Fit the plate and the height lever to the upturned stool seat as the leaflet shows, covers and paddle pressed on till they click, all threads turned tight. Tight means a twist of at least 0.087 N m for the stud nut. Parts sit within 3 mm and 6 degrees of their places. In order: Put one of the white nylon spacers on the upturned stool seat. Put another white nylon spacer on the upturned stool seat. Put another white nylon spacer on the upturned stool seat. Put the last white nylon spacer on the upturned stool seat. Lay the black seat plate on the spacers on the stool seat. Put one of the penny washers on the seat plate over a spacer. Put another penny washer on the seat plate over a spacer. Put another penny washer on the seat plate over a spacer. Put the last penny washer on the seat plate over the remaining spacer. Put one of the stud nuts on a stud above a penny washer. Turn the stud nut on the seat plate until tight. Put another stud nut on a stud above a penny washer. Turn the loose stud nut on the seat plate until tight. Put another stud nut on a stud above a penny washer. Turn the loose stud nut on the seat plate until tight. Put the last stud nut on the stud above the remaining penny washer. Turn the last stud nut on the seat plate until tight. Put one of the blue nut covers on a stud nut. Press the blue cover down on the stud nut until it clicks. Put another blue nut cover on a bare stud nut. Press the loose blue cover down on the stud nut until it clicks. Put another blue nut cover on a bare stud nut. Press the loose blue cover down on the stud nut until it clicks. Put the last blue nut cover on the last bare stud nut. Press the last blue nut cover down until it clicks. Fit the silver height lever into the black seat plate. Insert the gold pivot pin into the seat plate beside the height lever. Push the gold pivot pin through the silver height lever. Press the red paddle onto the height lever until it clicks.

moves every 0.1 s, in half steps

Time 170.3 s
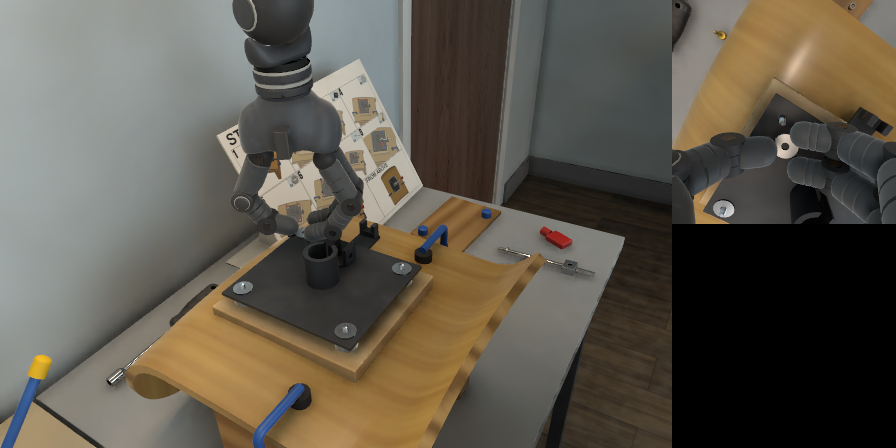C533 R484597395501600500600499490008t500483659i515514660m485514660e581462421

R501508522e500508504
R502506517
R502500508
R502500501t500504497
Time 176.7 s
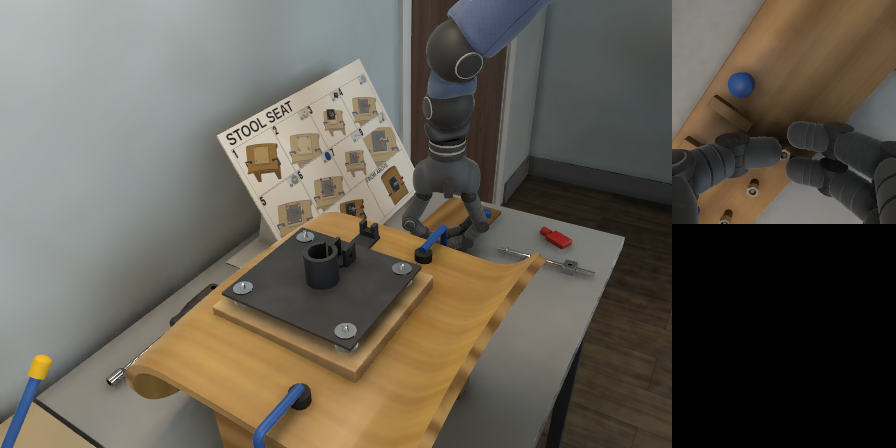C533 R540653465501600500600499493003t500486659i515512660m485513660e611484442

Rt500499500i500501500m500499500
Rt500501498i500500499
Rt500502498i500499499m500497498
Rt500503498
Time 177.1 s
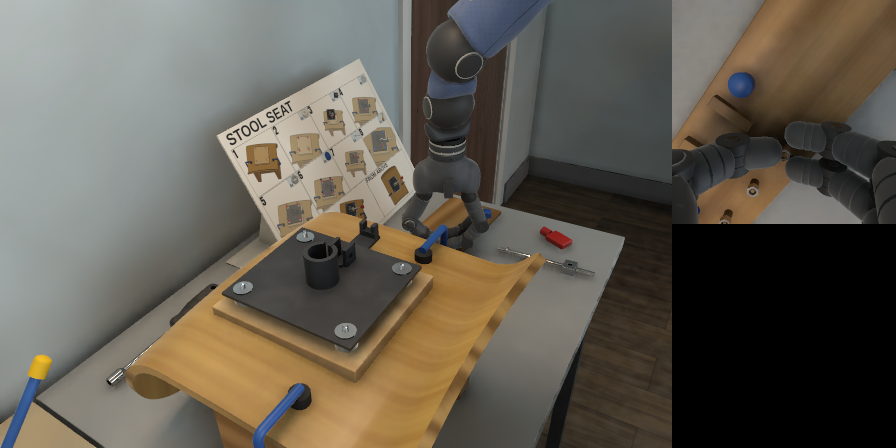C533 R540653465501600500600499493001t500487658i515510659m485512660e611484442

R501494498i500498499m500496498
R502484497
R501470494500498500500
R496454486500488500500
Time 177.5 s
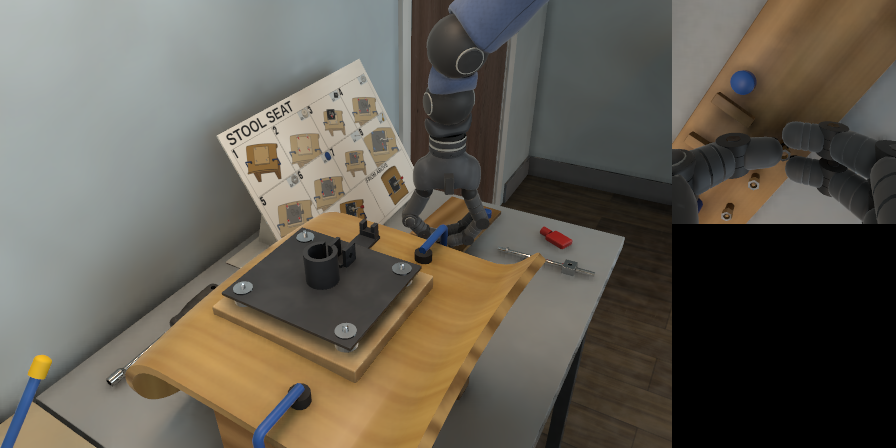C533 R540650465501600500600499493001t500487658i515508658m485512660e612482441

R493442475500476500500e506474485
R490430465500462500500
R489424455500452500500
R486416448500448500500
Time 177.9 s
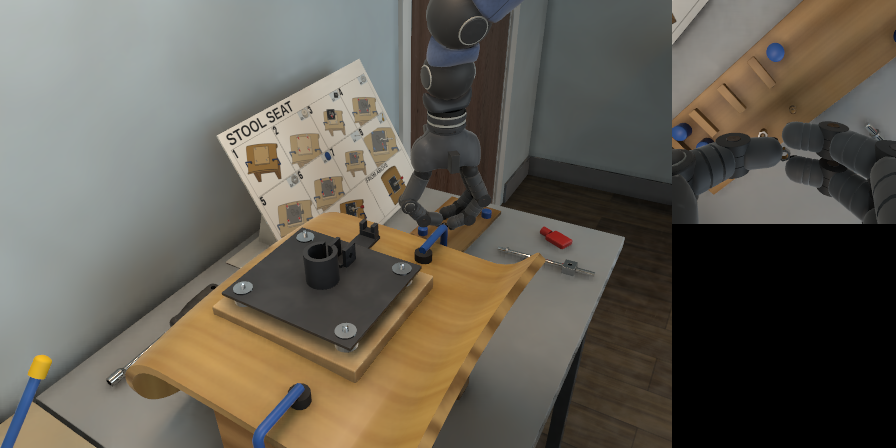C533 R538638459500600500599500515001t500487658i515508658m485512660e614472435

R485412443498444499500
R485412443498444499500
R484412444497444501500
R483412442497442501500e520466470
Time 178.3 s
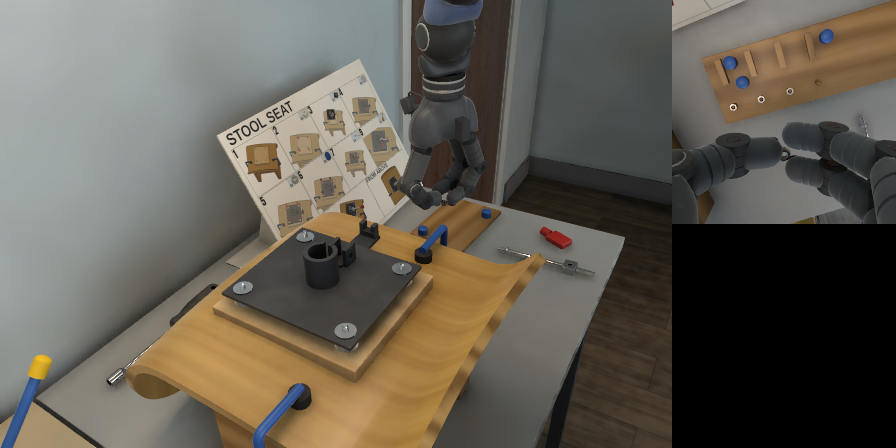C533 R534618446500600501582499558001t500487658i515508658m485512660e616457424

R484414440498442499500e545498498
R483418437498444499500e555528525
R482422434498444499500e548544537
R477428427498444499500e534554545
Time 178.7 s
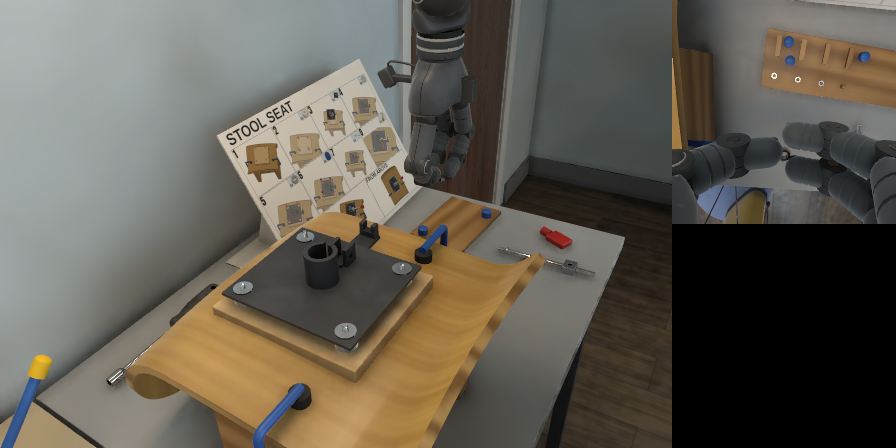C533 R530600432500600501550499587001t500487658i515508658m485512660e627459425

R475436419498444499500e510544535
R474446413498444499500e484512512
R472462403498442499500e469514514
R470482400498442499500e455534530
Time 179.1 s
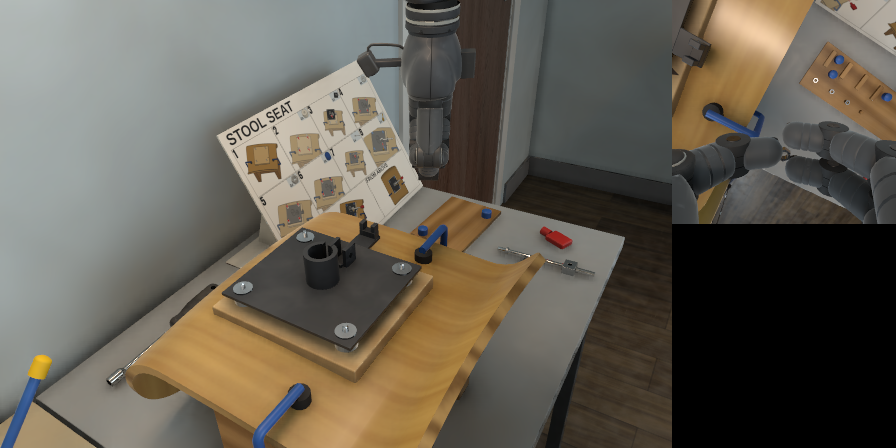C533 R524589414499600501509499600001t500487658i515508658m485512660e627464429

R470502400498444499500e441534526
R471516405498444499500
R473520406498446499500
R477520415498452499500
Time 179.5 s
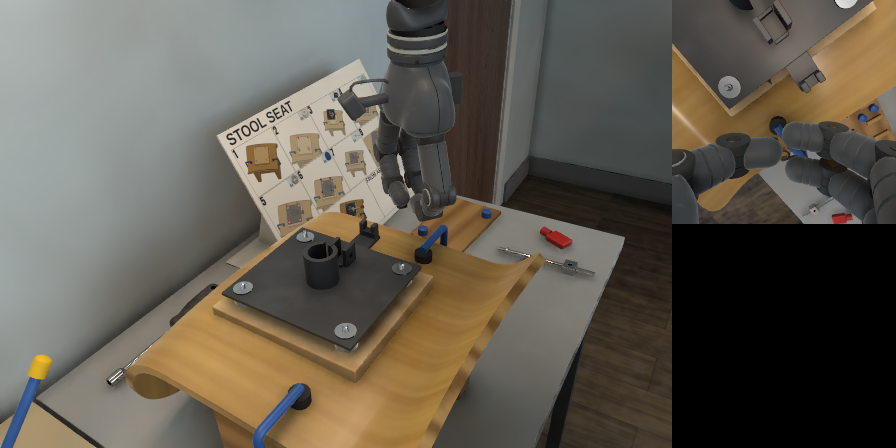C533 R517591394500600501468499595001t500487658i515508658m485512660e614468432

R483522430498460499500
R487524454497474501500
R494524471497486501500
R501512487
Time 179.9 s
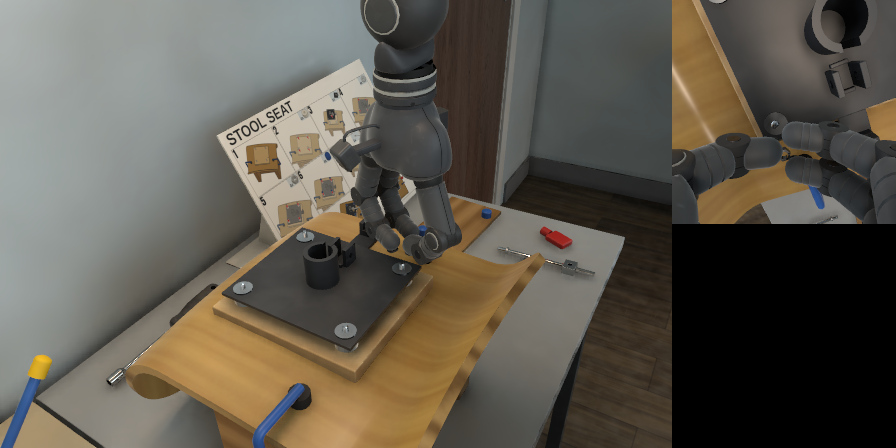C533 R514597383500600501448499586001t500487658i515508658m485512660e603470432

R503502495
hold
hold
R495498488504500505500
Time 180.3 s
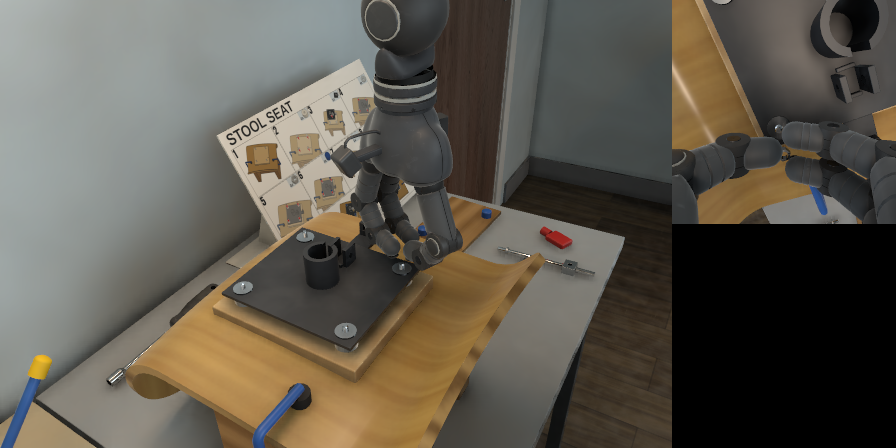C533 R514597382500600500448500585001t500487658i515508658m485512660e603470433

R489500480509500508500
R489500480512500507500
R490498485510500506500
R496498491
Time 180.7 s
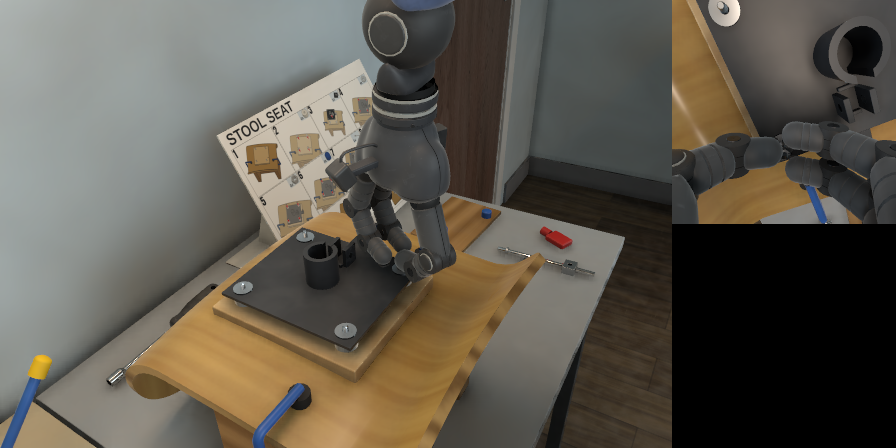C533 R511598379496600508448491585001t500487658i515508658m485512660e597468430

R502500497
hold
hold
hold
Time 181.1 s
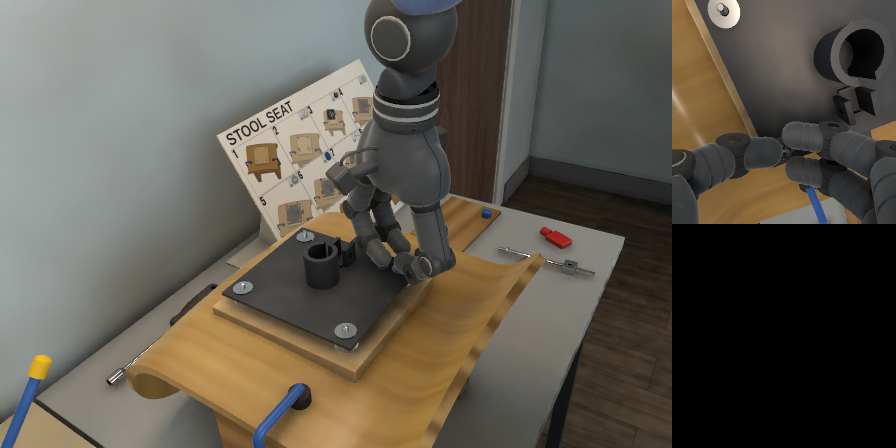C533 R511598379495600508448491585001t500487658i515508658m485512660e596469430

hold
Rt500503499m500495497
hold
R504496498
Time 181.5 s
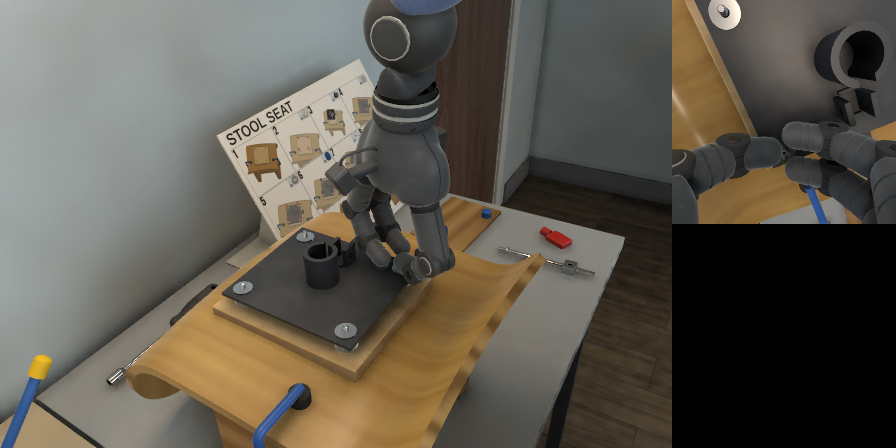C533 R511598379495600508448491585000t500487659i515508658m485512660e596469430

hold
hold
hold
R503498499
R504500500
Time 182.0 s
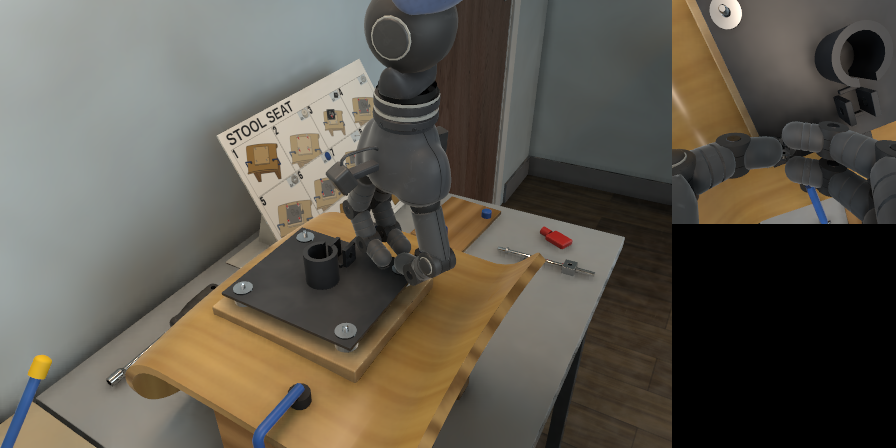C533 R511598379495600508448491585001t500487659i515508658m485512660e597469430

R503500499
hold
R503500499t500504498i500499500m500496499
hold
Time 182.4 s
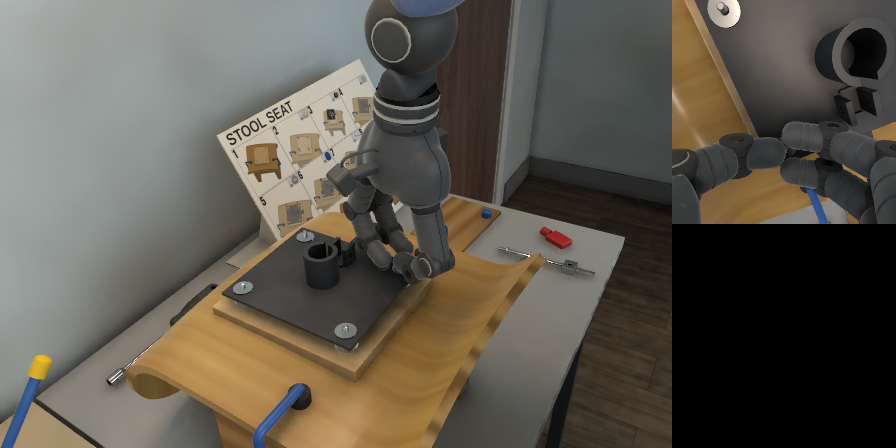C533 R511599379495600508448491585000t500490657i515508658m485508658e596469431

Ri500499500
R502498497t500501500i500499500m500499500
R502500497i500499500
Rt500501500i500499500
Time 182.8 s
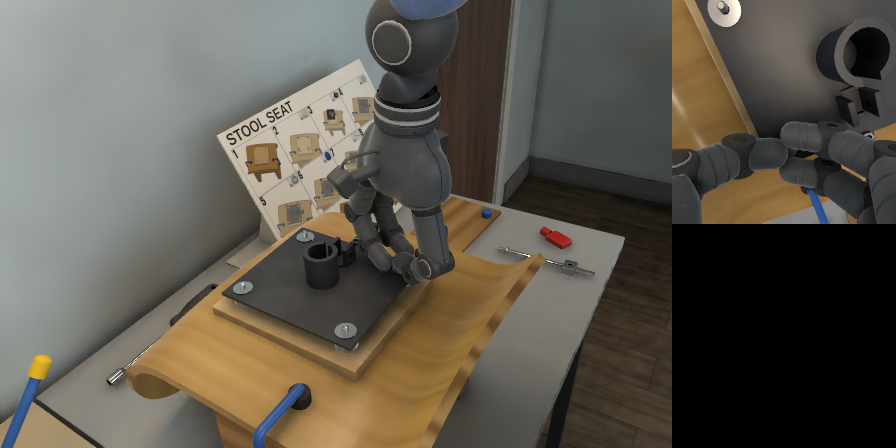C533 R511599379495600508448491585000t500491657i515507658m485507659e596469431

R503498499m500499500
Rt500501500i500499500
R503492499
R501482498498500499500t500497501i500503501m500503501
R501474498495500497500t500493501i500508501m500507501
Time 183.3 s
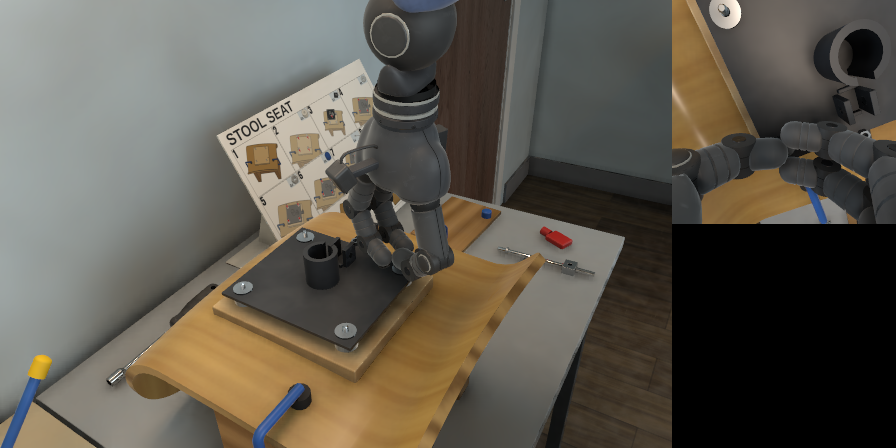C533 R511597379496600507448492585000t500490657i515508659m485508659e597469430

R503472499490500494500t500491501i500510501m500509501
R502476501486500492500t500493501
hold
hold
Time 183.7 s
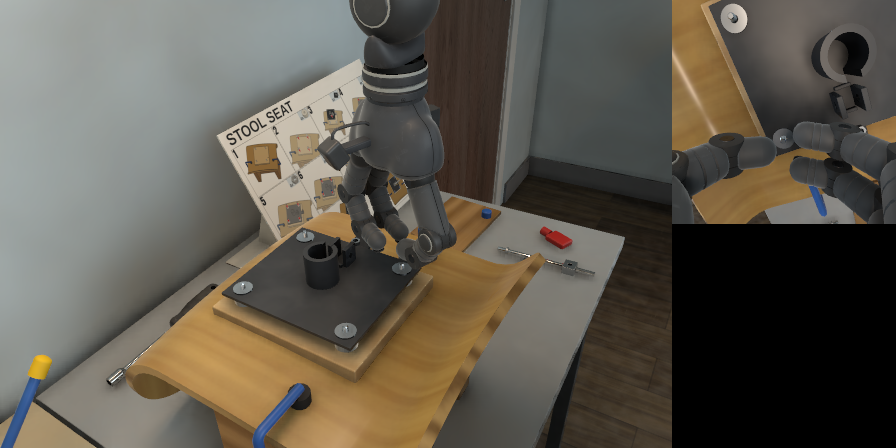C533 R511594379500600500448500585011t500482658i515516660m485516660e600469432

hold
R502496497500500500500
hold
hold
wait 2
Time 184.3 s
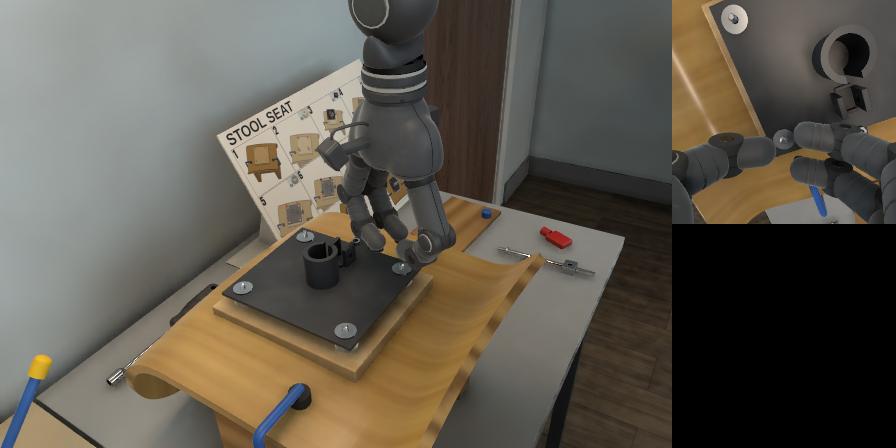C533 R511594379500600500448500585012t500482659i515517660m485516660e600469432

R503498499
R504498500
hold
hold
hold
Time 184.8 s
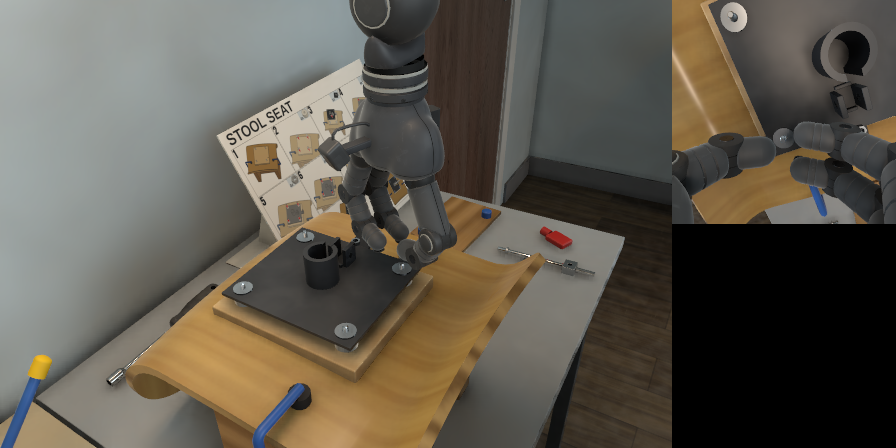C533 R511594379500600500448500585012t500482659i515517660m485516660e600469432

R501480498t500494500i500506500m500506500
R501466498500504500500t500485501i500514500m500515500
R502468497502524501500t500481504i500522507m500522507
R502478497502548501500t500481513i500524518m500524518
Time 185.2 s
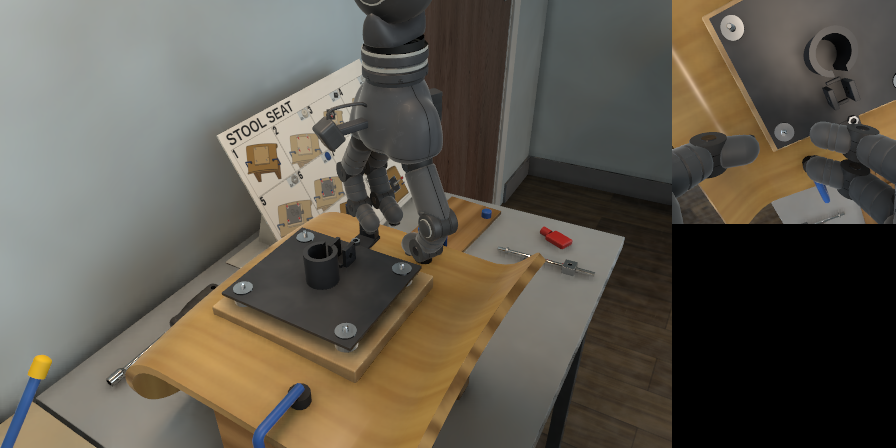C533 R511589379499600500454500589038t500469660i515529662m485529662e602467430

R499484497503560499500t500473516i500521514m500521514
R499484497503562499500t500472512i500521508m500521508
R500484496503560499500t500472505i500527503m500527503
R502486497502560501500t500473501i500525502m500526502
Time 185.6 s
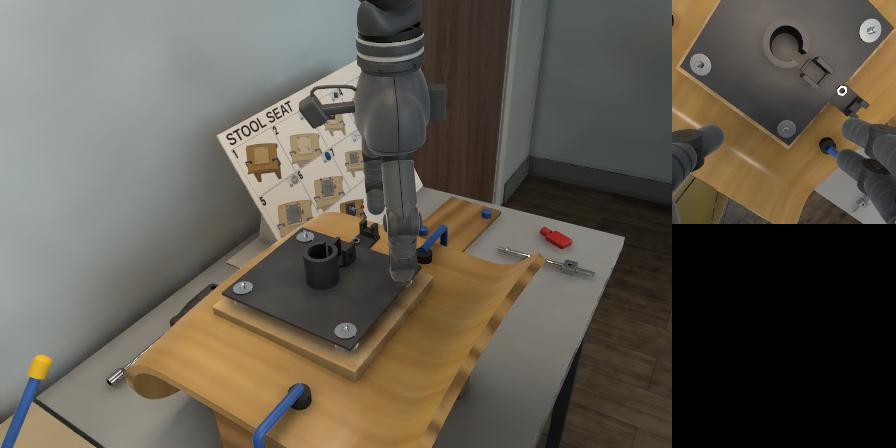C533 R510586379501600502503498600111t500431677i515565678m485565678e601467430

R500486496503562502500t500475500i500525501m500525501
R500486496503560499500t500481500i500521500m500521500
R500488496503550499500
R500490496503538499500m500506499
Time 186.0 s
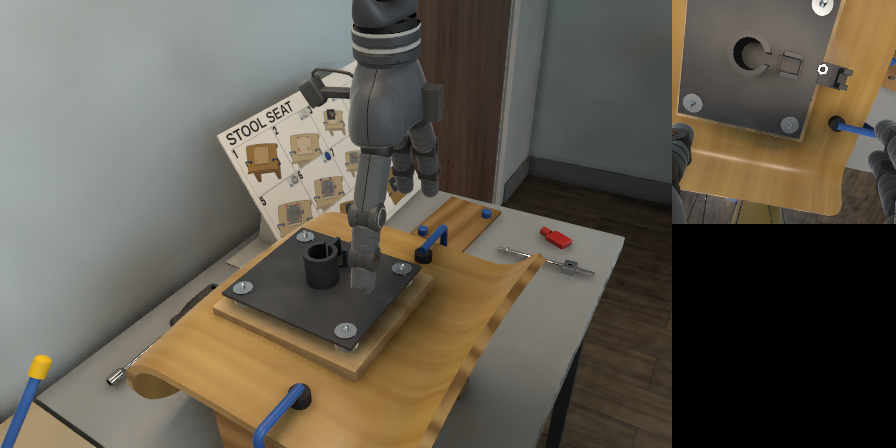C533 R510584378502600503543496590152t500408677i515590678m485590678e600467429

R502490497502534501500
R501490498500534500500
R501490498501532498500
R499490497501532498500e492494493
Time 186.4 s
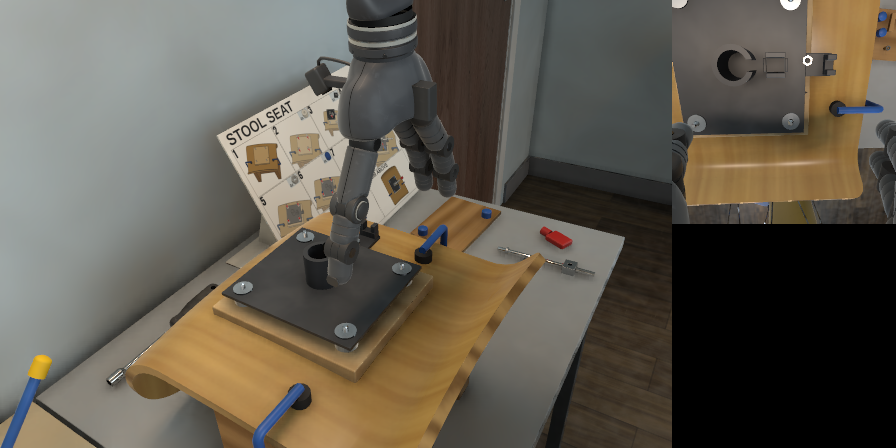C533 R510582378503600503564495577152t500408677i515591678m485591678e599466429

R500490496503532499500e498478483
R502490497502534501500e504466472
R503490495500534500500e502476480
R502490497500532500500
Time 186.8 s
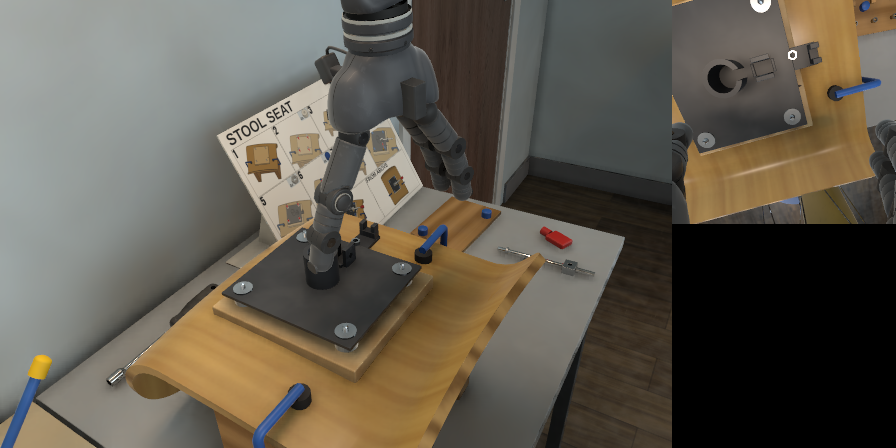C533 R510581377504600503581495558152t500408677i515591678m485591678e599460424

R498494499500532500500
R498494499501534498500
R500492496501534498500
R501490494500532500500
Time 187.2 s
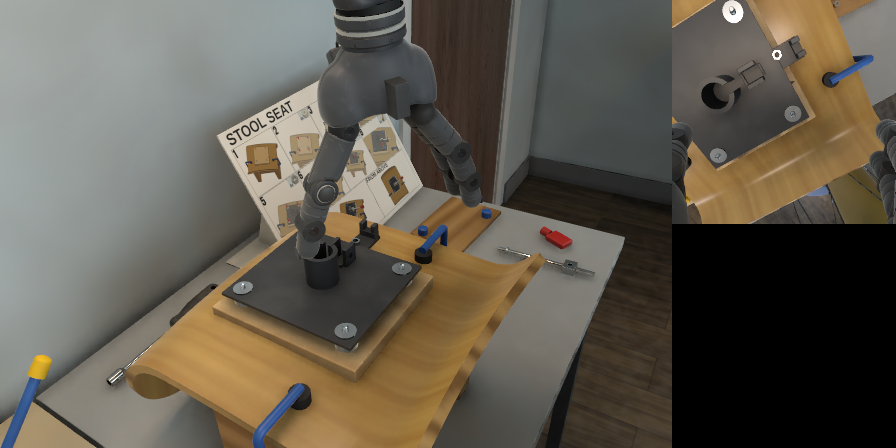C533 R509580377506600502592494539152t500408677i515591678m485591678e598460424

R500490496500532500500
R499490497501534498500
R499492497501534498500
R500492496500532500500
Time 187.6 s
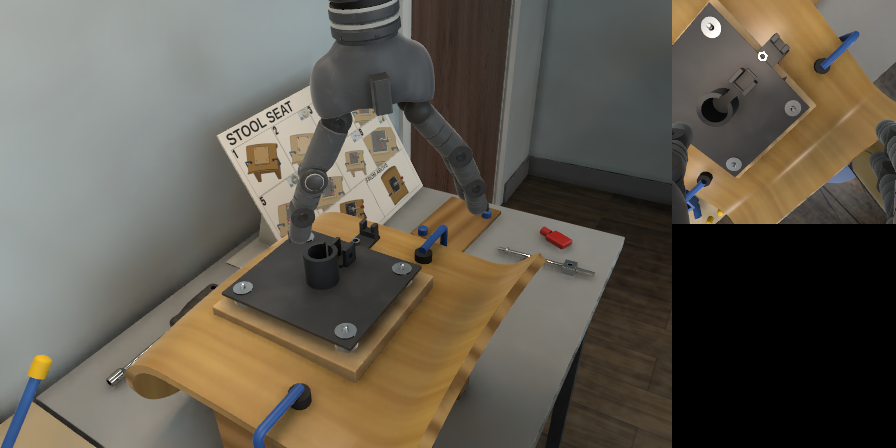C533 R508579377507600501599493511152t500408677i515591678m485591678e597461425

R500492496500532500500
R499492495501534498500
R497494494501534498500
R497496494500532500500
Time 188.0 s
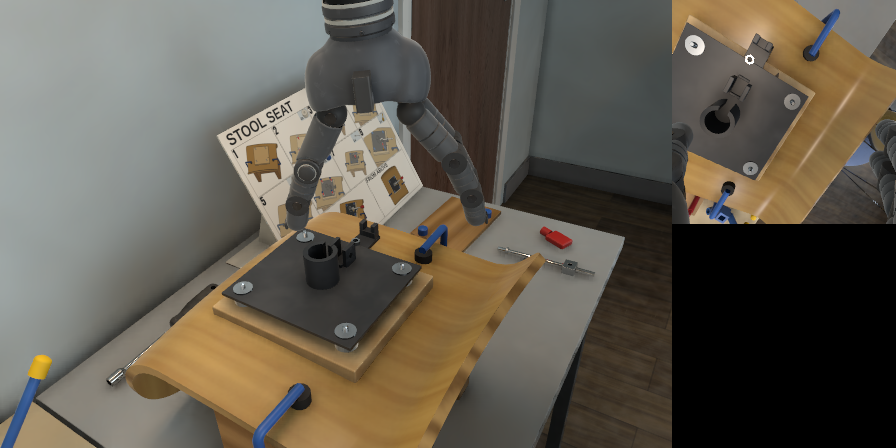C533 R507578376508600499599492486152t500408677i515591678m485591678e596463426

R499498495500532500500e499510506
R500498496500532500500e500492493
R499498495500534500500e503478483
R498498492500534500500
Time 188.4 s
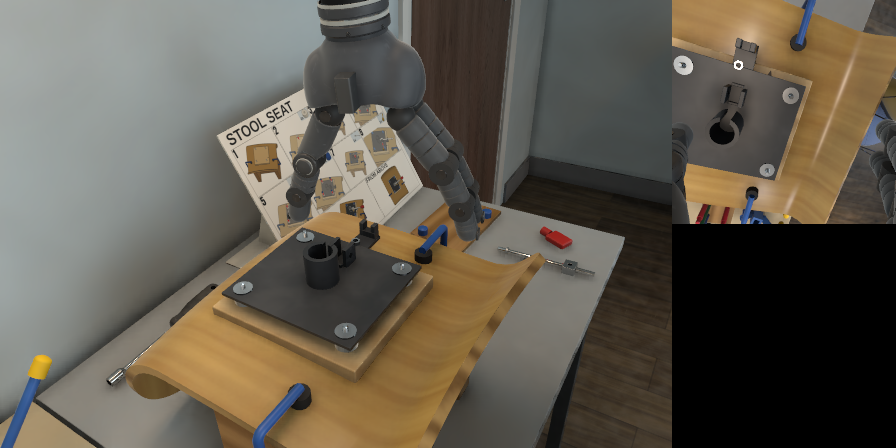C533 R506578375508600497592492462152t500408677i515591678m485591678e596461424

R499500495498532499500
R499504497498532499500
R499504497500534500500
R500502496500534500500
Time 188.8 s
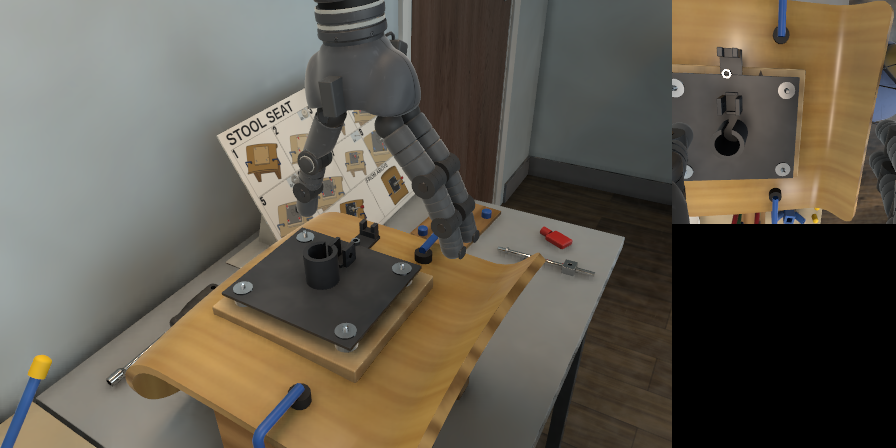C533 R505579374507600494580491440152t500408677i515591678m485591678e596463426

R501500494500532500500
R500502496498532499500e498516511
R500502496498532499500
R500502496500534500500
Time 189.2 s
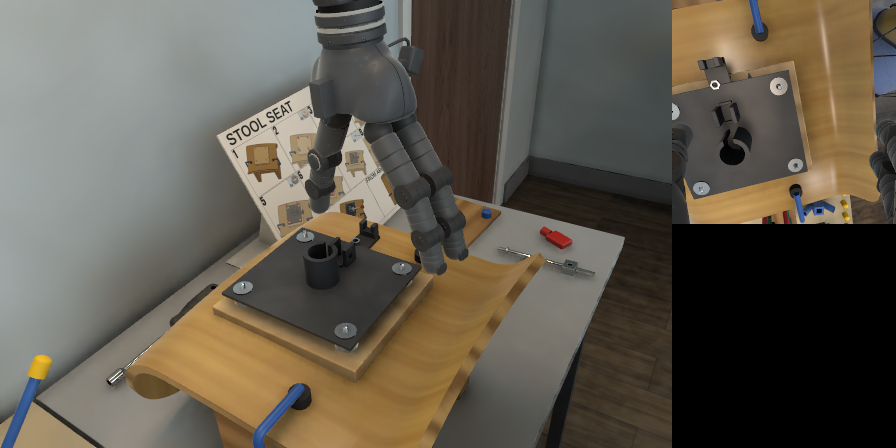C533 R505580374506599491562489422152t500408677i515591678m485591678e596466429

R500502496500534500500
R500502496500532500500
R499504497500532500500
R499504497500534500500
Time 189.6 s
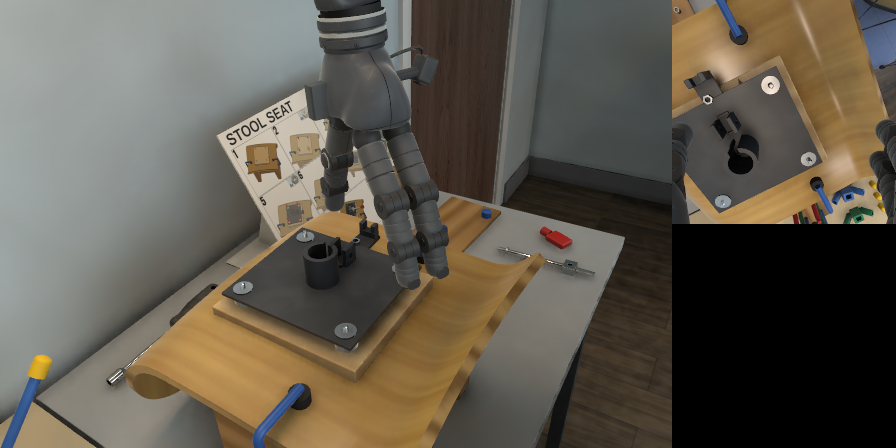C533 R504581373505599490544489411152t500408677i515591678m485591678e596470432

R500502496498534499500
R500502496498532499500
R500506496500526500500
R500508496500518500500
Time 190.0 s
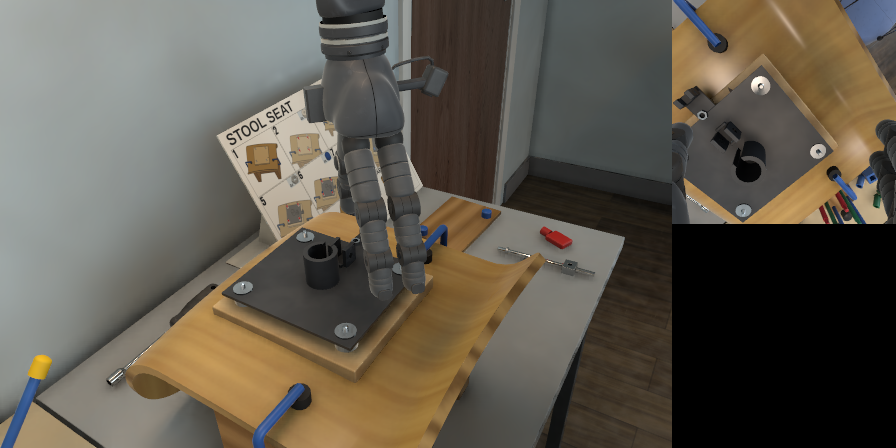C533 R504583373503599488520488403152t500408677i515591678m485591678e597474434

R499510495499514502500
R497510494499512502500
R500504496500508500500
hold
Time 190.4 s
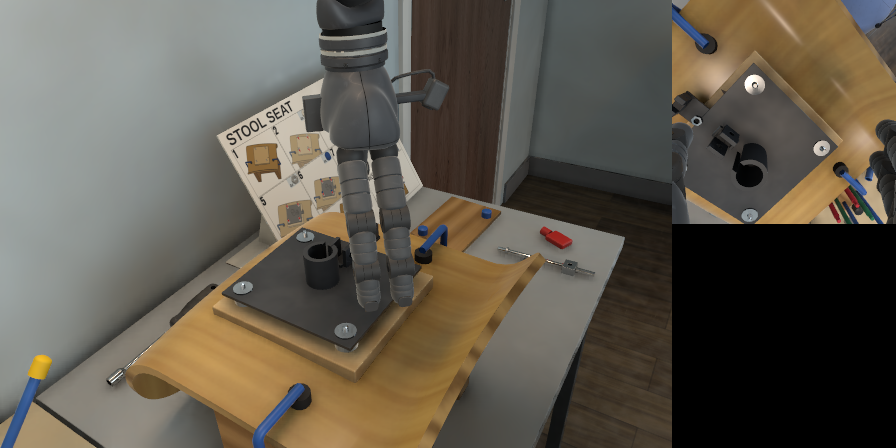C533 R503585372502599488513487402152t500408677i515591678m485591678e596477436

hold
hold
R502518497
R499536495
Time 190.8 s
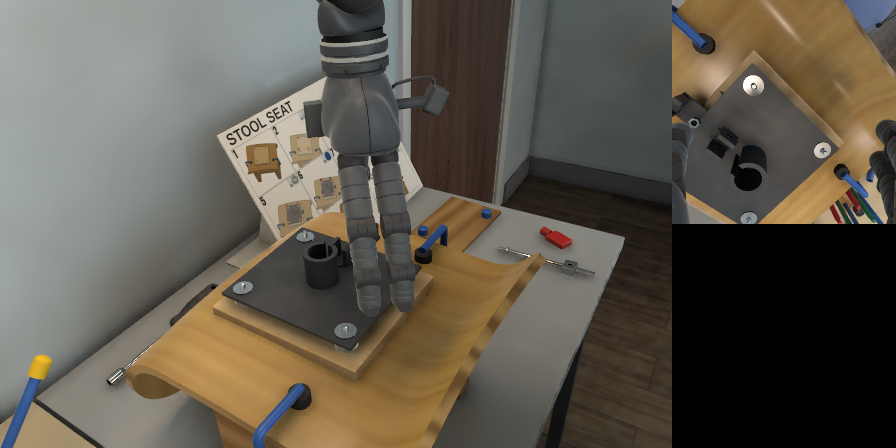C533 R503586372502599488513488402152t500408677i515591678m485591678e595478436

R499538495
R500526496
R504516498
R504506498
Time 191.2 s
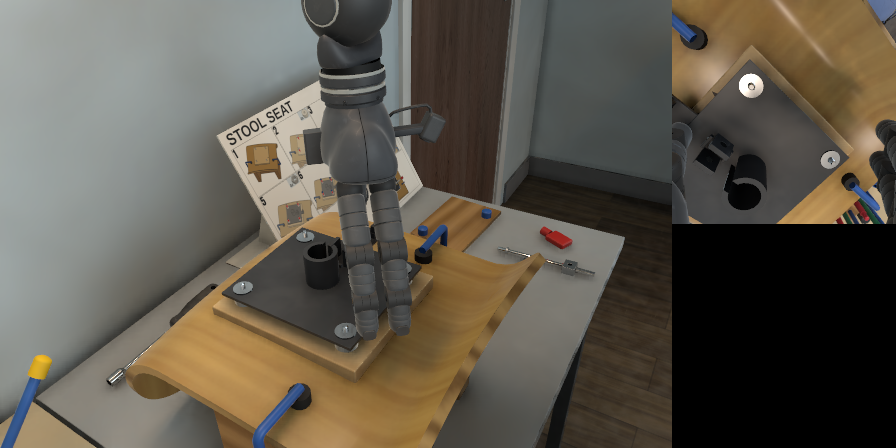C533 R502593371501599488513488402152t500407677i515591678m485591678e592481438

R507504492t500501500
R507504488t500502500
R509502484
R512500479t500504501
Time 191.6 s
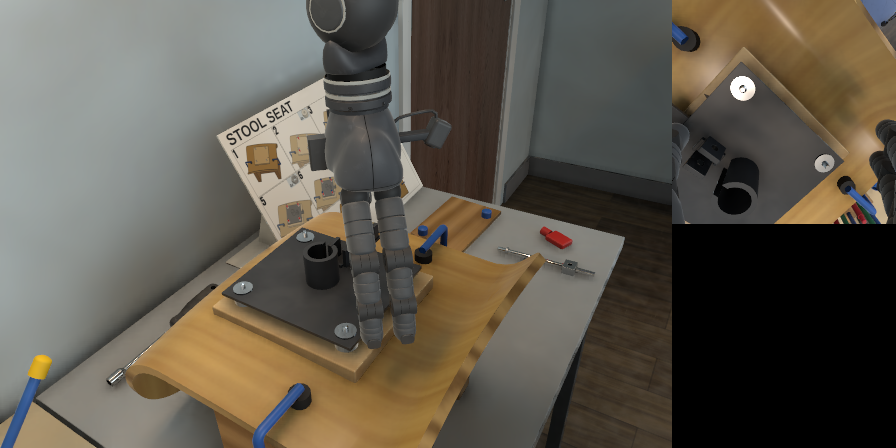C533 R503593369501599489513489401152t500406675i515591678m485591678e591481438

R516500477t500505502
R518500476
R518500476t500504502
R517500475t500504502
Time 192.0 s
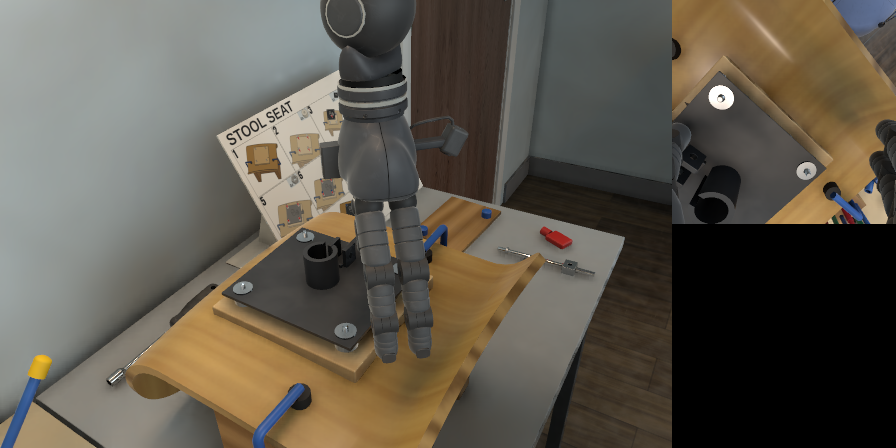C533 R507593364501599489513489401152t500406675i515591678m485591678e591481437

R509500473t500505502
R501500470t500506503
R498500471t500506503
R499500474t500505503
